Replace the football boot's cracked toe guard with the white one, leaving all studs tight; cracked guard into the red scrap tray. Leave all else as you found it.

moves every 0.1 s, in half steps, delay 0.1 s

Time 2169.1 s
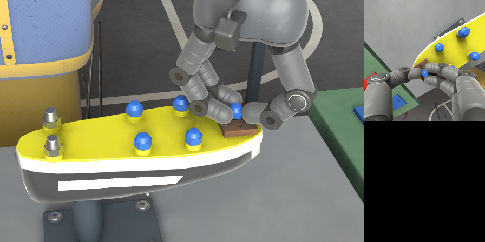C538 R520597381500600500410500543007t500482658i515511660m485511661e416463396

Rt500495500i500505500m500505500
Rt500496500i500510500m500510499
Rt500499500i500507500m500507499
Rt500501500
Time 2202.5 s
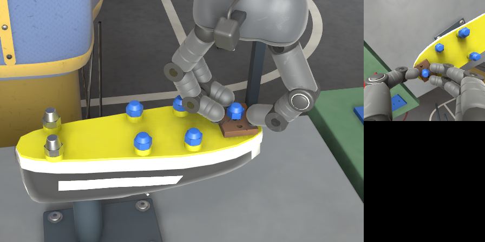C538 R521597380501600500410501543021t500478658i515521660m485521660e416464395

Ri500495500
Rt500503500i500495500m500495500
Rt500503500i500495500m500495500
Rt500503500i500495500m500495500
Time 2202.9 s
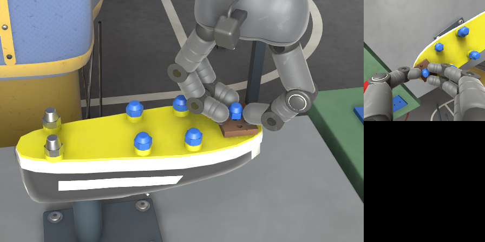C538 R521597381500600499411500545011t500483658i515515660m485516660e417464396

Rt500504500i500495500m500495500
Rt500498500i500499500m500495500
Rm500495500
R499498502500498500500t500501499i500498499m500499499
R500498500500496500500t500504498i500497498m500498498
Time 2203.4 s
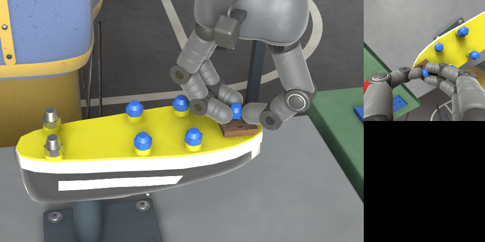C538 R520597381500600499411500545006t500483659i515511661m485511661e417464396

Rt500505498i500496498
Rt500502499i500500499m500500499
R500498503t500497500i500506500m500505500
Rt500494500i500509500m500509500
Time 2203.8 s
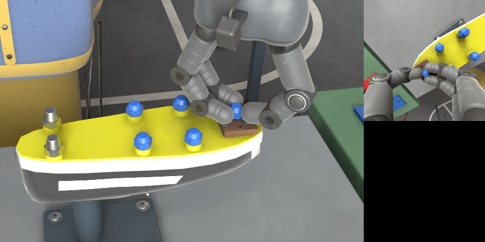C538 R521597381500600499410500543004t500485658i515511660m485512660e417464396

Rt500493500i500509500m500509500
R499498502t500496500m500506500
Rm500502500
hold
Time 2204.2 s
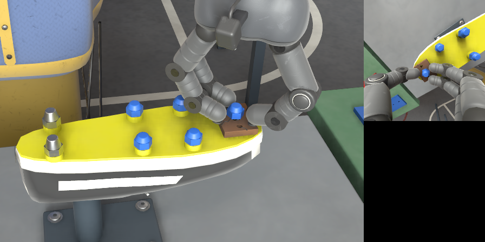C538 R521597381500600499410500543020t500478658i515520660m485520660e417464396

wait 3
R500498503500502500500t500505500i500496500m500496500
R500498503500504500500t500506500i500495500m500495500
Ri500495500m500495500
Rt500503500i500495500m500495500
